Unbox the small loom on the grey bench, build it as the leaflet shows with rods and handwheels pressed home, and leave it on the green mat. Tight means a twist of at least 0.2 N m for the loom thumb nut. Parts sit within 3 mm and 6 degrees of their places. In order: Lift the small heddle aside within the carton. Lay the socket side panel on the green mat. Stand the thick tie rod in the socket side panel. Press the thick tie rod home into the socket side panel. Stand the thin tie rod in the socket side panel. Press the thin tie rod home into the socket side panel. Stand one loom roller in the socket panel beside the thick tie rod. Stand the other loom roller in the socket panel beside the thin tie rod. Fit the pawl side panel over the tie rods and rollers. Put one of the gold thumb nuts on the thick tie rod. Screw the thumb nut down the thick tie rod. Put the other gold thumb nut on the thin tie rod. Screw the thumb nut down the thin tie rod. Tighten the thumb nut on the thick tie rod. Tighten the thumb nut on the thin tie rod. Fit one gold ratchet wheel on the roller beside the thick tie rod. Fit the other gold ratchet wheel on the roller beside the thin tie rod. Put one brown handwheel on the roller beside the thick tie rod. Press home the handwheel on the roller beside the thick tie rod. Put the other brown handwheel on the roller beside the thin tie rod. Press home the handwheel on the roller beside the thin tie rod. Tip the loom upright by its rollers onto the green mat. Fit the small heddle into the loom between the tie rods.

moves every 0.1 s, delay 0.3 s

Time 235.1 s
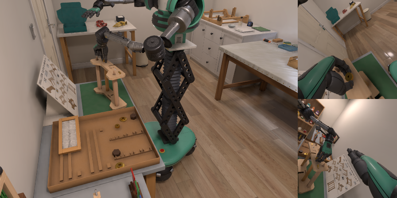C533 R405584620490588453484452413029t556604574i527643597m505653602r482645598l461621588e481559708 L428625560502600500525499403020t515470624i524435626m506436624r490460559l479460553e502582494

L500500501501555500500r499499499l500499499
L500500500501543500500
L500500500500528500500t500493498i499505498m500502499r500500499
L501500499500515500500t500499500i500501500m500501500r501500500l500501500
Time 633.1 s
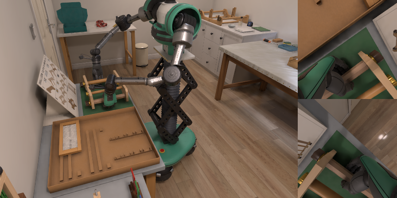C533 R405676582527549417475587543024t515528624i521567625m504566625r487567622l473566609e449593668 L429677524463549579487413547024t516474624i523434626m504434625r488434621l473435609e529621494

Rl500501500 Lt499500500i499499500m500493501
Rm500504501 Lm500493501
Ri500499500m500505501 L501501499m500492501
Rm500506501 Lm500491501
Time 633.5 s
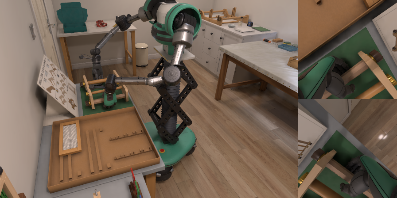C533 R405676582527549417475587543037t515520624i521574625m504570625r487574622l473576609e449593668 L429677524462548579487413547036t515480624i521427626m504430625r488427621l472424609e529621494

hold
Rm500506501 Lm500491501
Rm500507501 Lm500491502
R499500501 L501501497m500490502
R497495509m500508501 L505496490
R493488518 L509489481m500490501
R491476526 L512477474
R490464527m500498500 L512465473m500501500
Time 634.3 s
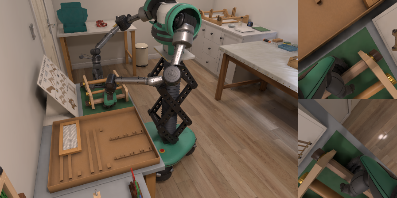C533 R404676583527549417475586544038t515520624i521573625m504574625r487574622l473576609e449593669 L429676523462548579487413547039t515480624i521427626m504426626r488427621l472424609e529620493

R493452520m500495500 L510454481m500506499
R497447509 L505447492m500507499
R499446502e502478514 L501446499
R500450500e501480510 L499450500
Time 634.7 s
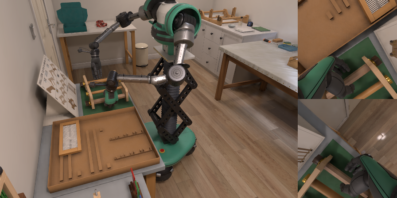C533 R401662593527550417475586544039t515520624i521573625m504576626r487574622l473576609e451586678 L434664513462549579486413547040t515479624i521427626m504422626r488426621l472424609e535616487

R500460499e500485506 L500461500500501500500
R500471499e500489504 L500471500
R500485500 L500485501
R500494500
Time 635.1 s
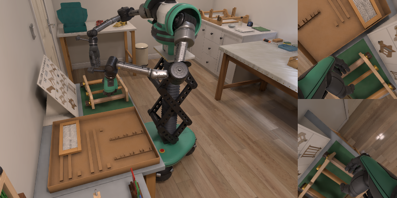C533 R401642594527550417475586544038t515520624i521573625m504574626r487574622l473576609e452578683 L434644513462549579487413548038t515480624i521427626m504426625r488426621l472424609e533611483

hold
L500500500
hold
hold
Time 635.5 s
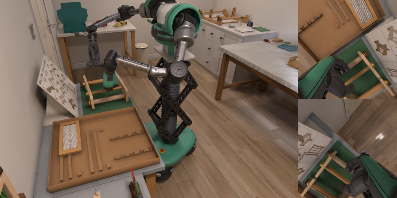C533 R401639594527549417475587543038t515520624i521573625m504574626r487574622l473576609e452577684 L434640513463549579487413547038t515480624i521427626m504426625r488426621l472424609e533610482

R500500500
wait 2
R500502500e501506500 L500502500
R500509500e502522500 L500508500e499510502
R500518500e503538500 L500517500e499523504
R500526500e504547500 L500525500e498532505
R499528500e504548499 L500528500e499533505
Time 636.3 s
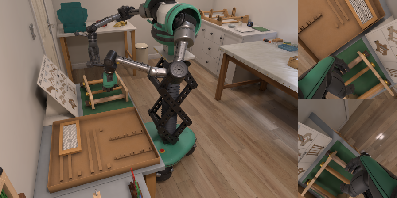C533 R401640594527549417475586543038t515520624i521573625m504574626r487574622l473576609e452580684 L434641513463549579487413547038t515480624i521427626m504426625r488426621l472424609e533611482

R500525499e503543499 L500525500e499530504
R500521499e503539499 L500522500e498529503
R501517500e502538499 L500517500e497528503
R500511500e502535499 L500511500e496526503
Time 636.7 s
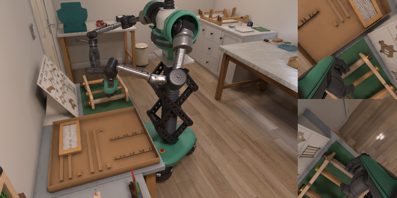C533 R401651594527550418475586544038t515520624i521573625m504574626r487574622l473576609e454599683 L434652513463549579487413547038t515480624i521427626m504426625r488426621l472424609e533624484

R500503500e503523498 L500503500e497515503
L500499500
hold
hold
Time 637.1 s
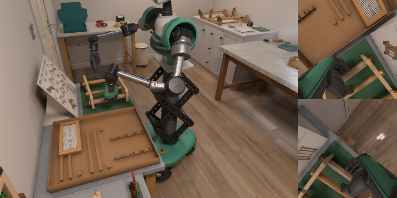C533 R401657594527550418475586544038t515520624i521573625m504574626r487574622l473576609e455612683 L434657513463549579487413547038t515480624i521427626m504426625r488426621l472424609e531634485

hold
Lt500501500i500498500
Lt500511501i500486499m500493500r499497500
Lt497531498i500466494m499476498r499484500l499492500
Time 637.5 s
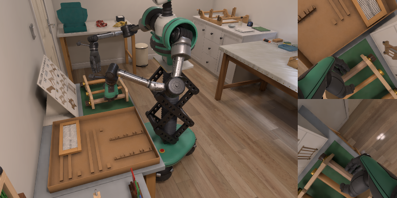C533 R401656594527550417475586544038t515520624i521573625m504574626r487574622l473576609e455612683 L434657513463549579487413547038t515480624i521427626m504426625r488426621l472424609e531633486

Lt500546489i500456487m500459492r499466496l498477495
Lt500541484i499462484m500456485r500457489l497465487
Lt501526484i500477487r501462484l498462476
Lt501512490i500490493m500484490
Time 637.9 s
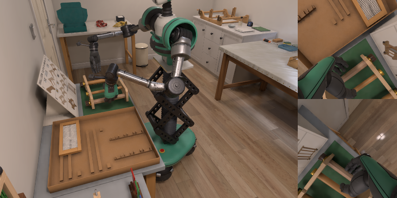C533 R401656594527550417475586544038t515520624i521573625m504574626r487574622l473576609e455612683 L434657513463549579487413547096t513510623i521393620m504402623r487408621l471414608e531633486

Lr500489493
Lr500496497l500496495
R500499500 L500499500
Re499503501 Ll500499499e499503499
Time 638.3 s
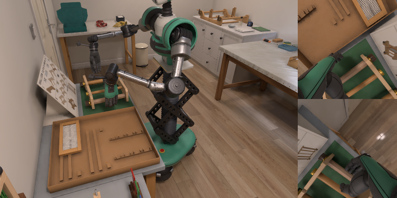C533 R401656594527550417475586544038t515520624i521573625m504574626r487574622l473576609e455612683 L434657513463549579487413547096t515536607i521371607m504370609r488371606l469376585e531633486

R500499500e498506502 L500499500e498507497
Re497510503 Le496512496
R500498500e496512503 Le495514495
Re496514503 Le494516495
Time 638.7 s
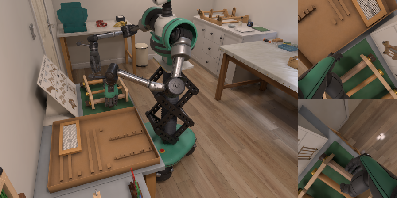C533 R401656594527550417475586544038t515520624i521573625m504574626r487574622l473576609e455613683 L434657513463549579487413547096t515536606i521371607m504370608r488369604l469375583e531635485

Re495515503 Le493517495
R499499500e495514502 L500499500e493516495
R500500500e496512501 L501500500e494514496
R500500500e497509501 L500500500500500500500e496510497
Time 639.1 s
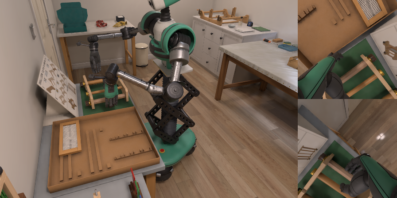C533 R401656594527550417475586544038t515520624i521573625m504574626r487574622l473576609e453619684 L434657513463549579487413547096t515536606i521371607m504370608r488369604l469375583e529641483

Re498506501 Le497506499
hold
hold
hold
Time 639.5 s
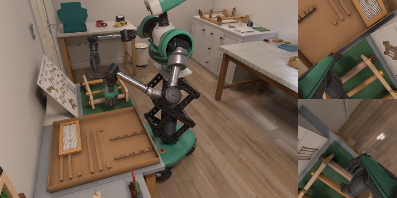C533 R401656594527550417475586544038t515520624i521573625m504574626r487574622l473576609e451623684 L434657513463549579486413547096t515536606i521371607m504370608r488369604l469375583e527645482

hold
hold
L499490499498502501500t500496504i500504504m500505504r500505504l501504504e498491493
R500500500 L498480496496504502500t500495503i500502502m500502501r500506505l502505506e494482487
L493481486493508503500t500499501m500501501r500502501l501501501e491480487
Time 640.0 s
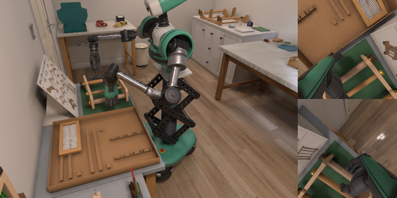C533 R401656594527550417475586544038t515520624i521573625m504574626r487574622l473576609e451623684 L434657513463549579487413547096t515536606i521371607m504370608r488369604l469375583e527645482

L489492478491512504500t500495504i500505504m500505504r500504504l501503504
L485499474489514505500t500491508i500511509m500511510r500505504l501508508
L485501473489514506500t500490508i500512509m500511509r500510508l501509509
L485501474488514506500t500492505i500509506m500511507r500511508l501505505
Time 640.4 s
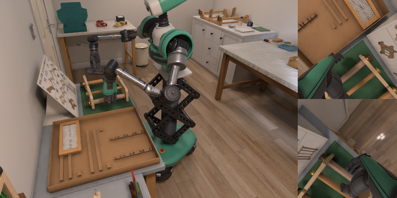C533 R401656594527550417475586544038t515520624i521573625m504574626r487574622l473576609e451623684 L432651509467553578493416554096t515533609i521373609m504372610r488373608l470378587e523639478

L486501474488514506500t500495503i500507504m500506504r500511507l500505504
L486501474488514506500t500496502i500505503m500505503r500506503l500505504
L486501474488514506500t500496502i500504502m500504502r500503502l500505503
L485501474488514506500t500495502i500501500m500501500
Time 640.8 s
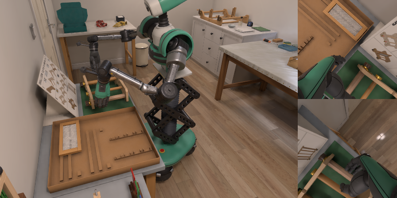C533 R401656594527550417475586544038t515520624i521573625m504574626r487574622l473576609e451623684 L426652499479563574512426566096t515522618i521386619m504386621r488385617l472387596e519634476

L485501474488514506500t500494501i500507502m500504501
L486500474488514506500t500500501i500501501m500501501
L486501475487514506500t500494502i500501501
L486501475487514506500t500479504i500507502m500505501
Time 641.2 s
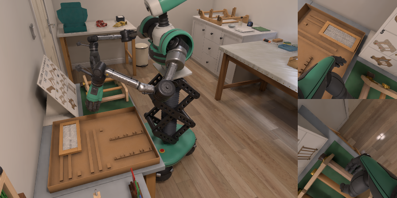C533 R401656594527550417475586544038t515520624i521573625m504574626r487574622l473576609e451623684 L421653488487573567532439573096t515516621i521391622m504390623r488389620l472393600e516631475

L486501475488515506500t500501500i500499500m500499500
L486501475488515507500t500508498m500498500
L486501475488514507500
L487501475488514506500
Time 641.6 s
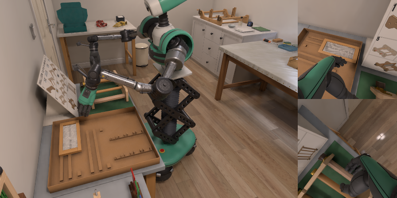C533 R401656594527550417475586544038t515520624i521573625m504574626r487574622l473576609e451623684 L415654476494583555551455573093t515503624i521397624m504394624r488390620l472393600e513628475

L487501475488514506500
L486502475488514506500
L486502475488514506500
L487501475488514506500
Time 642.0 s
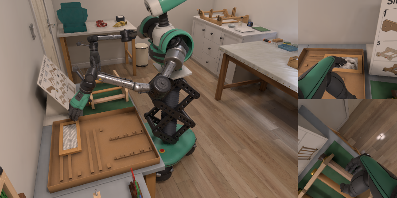C533 R401656594527550417475586544038t515520624i521573625m504574626r487574622l473576609e451623684 L410654466497591542569472566096t515515622i521391623m504391624r488390620l472393600e510626475

L487501475488514507500
L487501475488515507500
L487503475488514506500
L488510478489513505500
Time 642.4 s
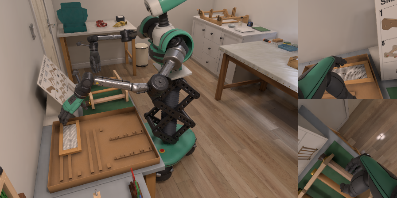C533 R401656594527550417475586544038t515520624i521573625m504574626r487574622l473576609e451623684 L404655455496596527583488554096t515515622i521391623m504390624r488390620l472393600e507624476

L489518483490511505500
L492522491494507503500
L496520498497503502500
L499512501
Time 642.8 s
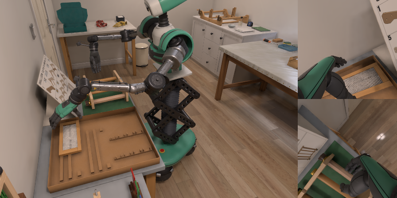C533 R401656594527550417475586544038t515520624i521573625m504574626r487574622l473576609e451623684 L399658445492599513593502537096t515515622i521391623m504390624r488390620l472393600e503623478

hold
L500499500
hold
L500501501
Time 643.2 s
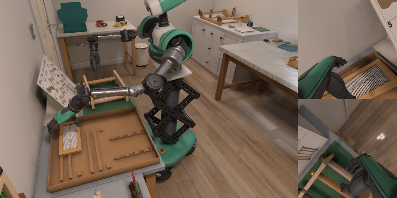C533 R401656594527550417475586544038t515520624i521573625m504574626r487574622l473576609e451623684 L397665443490599509594506533096t515515622i521391623m504390624r488390620l472393600e502625479

L503507503497500498500
L505514504494500497500
L505521504492500497500
L504526503493499497500
L501526502
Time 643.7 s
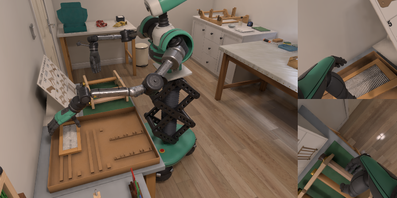C533 R401656594527550417475586544038t515520624i521573625m504574626r487574622l473576609e451623684 L398667444492599506594506533096t515515622i521391623m504390624r488390620l472393600e504626479

L500522501498500499500
L499517500
L500512500
L500506500
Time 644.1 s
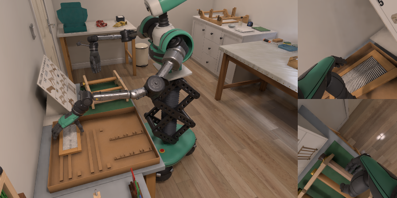C533 R401656594527550417475586544038t515520624i521573625m504574626r487574622l473576609e451623684 L399677445495600499594505533096t515515622i521391623m504390624r488390620l472393600e504629480

hold
hold
hold
L500500500
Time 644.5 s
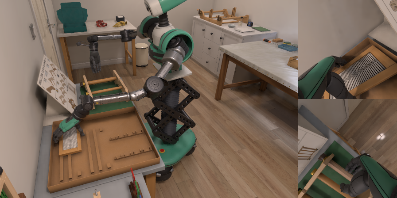C533 R401656594527550417475586544038t515520624i521573625m504574626r487574622l473576609e451623684 L399681445495600498594505533096t515515622i521391623m504390624r488390620l472393600e504630481

L500502500
L501503500
L501503500
L501501500
hold
L501500501
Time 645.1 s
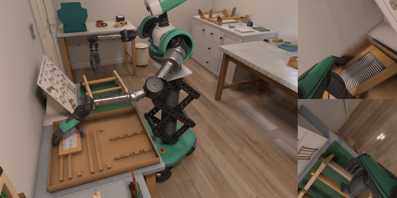C533 R401656594527550417475586544038t515520624i521573625m504574626r487574622l473576609e451623684 L399682445495600498594505533096t515515622i521391623m504390624r488390620l472393600e504631481

L502501501
hold
L502500500
hold
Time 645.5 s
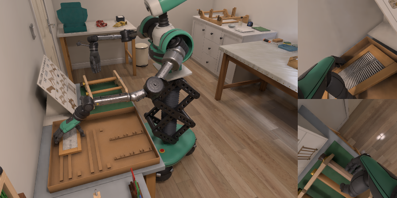C533 R401656594527550417475586544038t515520624i521573625m504574626r487574622l473576609e451623684 L399682445495600498594505533096t515515622i521391623m504390624r488390620l472393600e504631481

L502501500
hold
hold
L500501501
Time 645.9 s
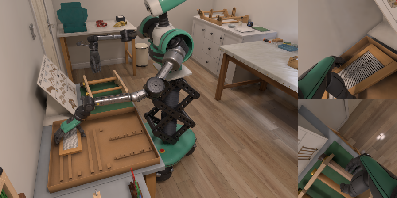C533 R401656594527550417475586544038t515520624i521573625m504574626r487574622l473576609e451623684 L400683445495600498594505533096t515515622i521391623m504390624r488390620l472393600e505631481

hold
hold
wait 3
Lt501497501i500504501m500504501r500504501l500502502
Lt500495502i500506502m500506501r500506501l500504503
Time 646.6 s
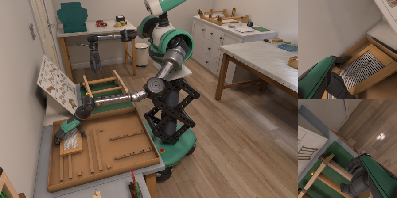C533 R401656594527550417475586544038t515520624i521573625m504574626r487574622l473576609e451623684 L400683445495600498594505533096t515515622i521391623m504390624r488390620l472393600e505631481

Li500504502r500505501
L500500499t500495502i500500501m500504501r500504501l500503502
L500500499i500497499m500506501r500506500
Li500502500m500501500r500504500l500503502
Lt500492502i500504501m500501500
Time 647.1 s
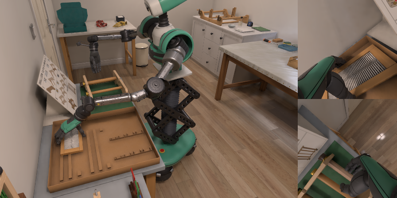C533 R401656594527550417475586544038t515520624i521573625m504574626r487574622l473576609e451623684 L400683445495600498594505533096t515514622i521394624m504395625r488395621l472397603e505631481

Lt500490503i500505502m500502500l500503502
L501501500i500503501m500503500
Lr500502501
hold
hold
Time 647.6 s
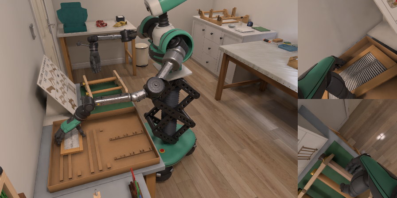C533 R401656594527550417475586544038t515520624i521573625m504574626r487574622l473576609e451623684 L400682445495600498594505533096t515513623i521395625m504397625r488398621l472401605e505631481

hold
Lt500492502r500501500
L500500500
hold
L500499500
L500498500t499489503i500506502m500506501r500503501l500502501
L500497500
Lt500487503i499508502m500506500
L500497500t500485504
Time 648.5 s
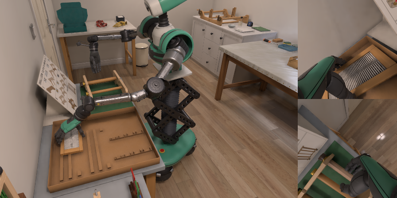C533 R401656594527550417475586544038t515520624i521573625m504574626r487574622l473576609e451623684 L400682445495600498594505533096t515512623i521395624m504397625r488398621l472401605e505631481

L500497500t500484504m500505500
Lt500483504i500507502
Lt500481504i500508502m500506500
hold
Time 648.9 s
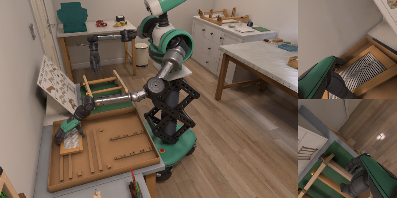C533 R401656594527550417475586544038t515520624i521573625m504574626r487574622l473576609e451623684 L400682445495600498594505533096t515512623i521397625m504399625r488398622l472403606e505631481

Lt500480504i500510503m500507501
Lt500478504r500503501
L501498500
L501496500t499476504i500513503m500508500
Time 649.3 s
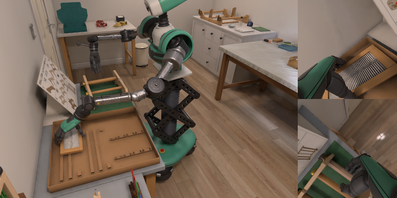C533 R401656594527550417475586544038t515520624i521573625m504574626r487574622l473576609e451623684 L400681445495600498594505533096t515511623i521397625m504398625r488398622l472403606e505631481

L501494499
L501493499t499474504i499514503m500509500
L501492498t499473504
L501491498t500471504
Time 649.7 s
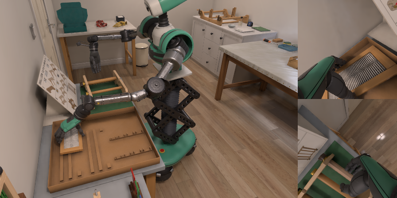C533 R401656594527550417475586544038t515520624i521573625m504574626r487574622l473576609e451623684 L400681445495600498594505533096t515511623i521397625m504399625r488398622l472403606e505631480

L500489498
L501488498
L501488498
L501488498
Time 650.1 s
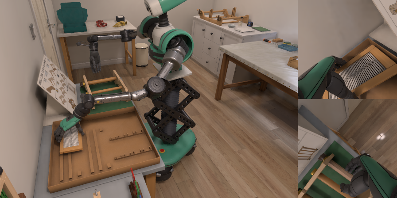C533 R401656594527550417475586544038t515520624i521573625m504574626r487574622l473576609e451623684 L400678444495600498594505533096t515510624i521397625m504399625r488398622l472403606e506630480

L500492499t499472504i500514503m501510501
hold
hold
hold
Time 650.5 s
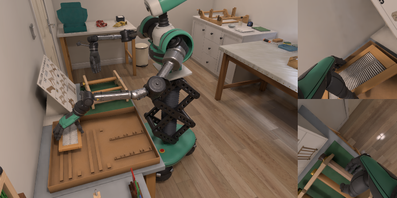C533 R401656594527550417475586544038t515520624i521573625m504574626r487574622l473576609e451623684 L400673443495600498594505533096t515510624i521397625m504398625r487398622l472403606e506628479

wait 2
L501500501
hold
L501499500
hold
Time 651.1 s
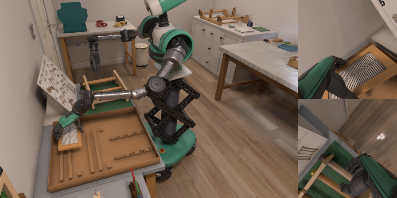C533 R401656594527550417475586544038t515520624i521573625m504574626r487574622l473576609e451623684 L401673443495600498594505533096t514510624i521397625m504398625r488398622l472403606e506628479

hold
Rt500499500i500502500
Rt500492501i501510502m500505500r500494498l500498500
Rt500481501i502521501m501516501r501481487l502484496
Rt500473499i502524499m502526500r502470468l506467480
Rt500476497i502521497m502526499r502475455l506468463
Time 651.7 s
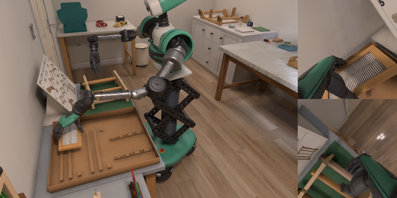C533 R401656594527550417475586544043t515518625i521577626m504575626r487572621l473576609e451623684 L401673443495600498594505533096t514510624i521397625m504398625r488398622l472403606e506628479

Rr502487464l504483459
Rr501497482l501496475
hold
Rr500501495l500500495 Lt500473504m500511501r501504501
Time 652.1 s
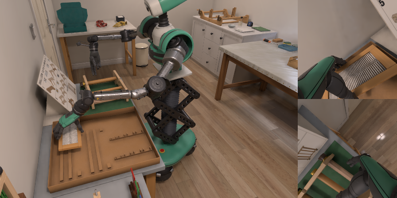C533 R401656594527550417475586544096t515490623i524604624m506604626r490540575l479539572e451623684 L401673443495600498594505533096t514510624i521397625m504398625r488398622l472403606e506628479

Rr500501496l500501497
Rl500500498
hold
hold
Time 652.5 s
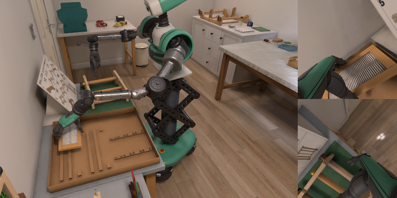C533 R401656594527550417475586544096t515488623i524605624m506606625r490540567l479539560e451623684 L401673443495600498594505533096t514510624i521397625m504399626r488398622l472403606e506628479

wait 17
Lt501473504i500513503r499503500
hold
hold
Lt500474504r500504501
hold
hold
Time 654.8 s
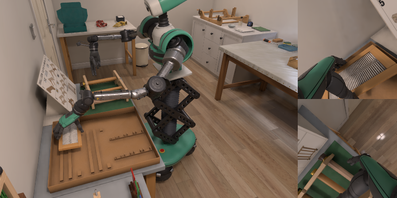C533 R401656594527550417475586544096t515488623i524605624m506606625r490540566l479539560e451623684 L401673443495600498594505533096t515510624i521397625m504399626r487398622l472403606e506628479

R501492499499497502500t500503501i500498501m500497500 L501488500501501501500
R501485498499493504500t500506502i500495501 L502475501501502502500
R501478498498489506500m500495500 L506464504502504506500
R501476497497486508500t500509502i500497501m500498500 L511462508504506509500
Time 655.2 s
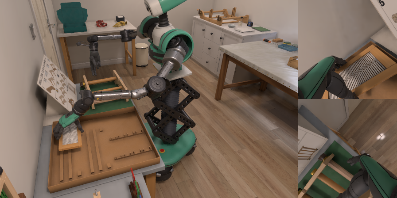C533 R401655594528549418474586543096t515488623i524605624m506605625r490540566l479539560e451623684 L401672443495600499594505532096t515511624i521397625m504399626r487398622l472403606e506628478

R501475497497484509500t500519502i500493502m500493501r500500498l500501498 L517464511505508511500
R501475497497483510500t500503500i500495500m500496500r499500500l500501500 L519466513506509512500t498474504
R501475497497483509500t500499499i500498499m500496500 L521469515506510512500
R501475497497483509500t500496498i500499498m500496499r500500501l500499501 L521469515507510513500
